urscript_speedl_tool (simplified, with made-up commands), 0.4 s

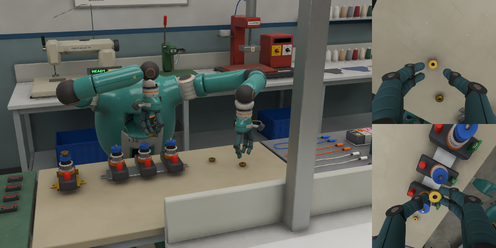R -133 527 1438, 1 100 1, -72 0 69, 18, tips 0 -18 145, 12 18 146, -12 17 146. L 216 625 1464, 0 100 0, -58 0 -82, 36, tips 0 27 146, 12 -26 147, -12 -26 147. Base. Camera 688, 0 33 95, 100 1 0

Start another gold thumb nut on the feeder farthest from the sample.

right: speedl(in_tool([0.196, 0.110, -0.010, 0.00, 0.00, -0.26]), a=5)
right: rq_move(247)
right: set_thumb([0.000, 0.000, 0.000])
right: set_index([0.000, 0.000, 0.000])
right: set_middle([0.000, 0.000, 0.000])
left: speedl(in_tool([0.000, 0.000, 0.000, 0.00, 0.00, 0.00]), a=5)
left: rq_move(182)
left: set_thumb([0.000, 0.000, 0.000])
left: set_index([0.000, 0.000, 0.000])
left: set_middle([0.000, 0.000, 0.000])
set_base([0.000, 0.000, 0.000])
